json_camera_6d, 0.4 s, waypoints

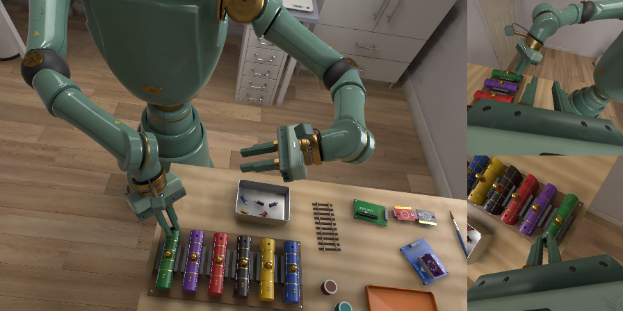R -143 165 698, 22 83 51, -79 46 -41, 10. L 28 10 650, -94 17 29, 4 -80 59, 30. Camera 762, 11 -55 -83
{"right": {"position": [-0.143, 0.165, 0.698], "rotation": [0.579, 0.313, -0.753, -0.786, 0.460, -0.413], "gripper": 0.010}, "left": {"position": [0.028, 0.010, 0.650], "rotation": [-0.331, -0.572, -0.750, 0.042, -0.803, 0.594], "gripper": 0.030}}

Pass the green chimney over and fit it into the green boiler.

{"right": {"position": [-0.144, 0.168, 0.702], "rotation": [0.577, 0.308, -0.756, -0.787, 0.456, -0.415], "gripper": 0.000}, "left": {"position": [0.028, 0.009, 0.650], "rotation": [-0.320, -0.570, -0.757, 0.043, -0.806, 0.590], "gripper": 0.030}}
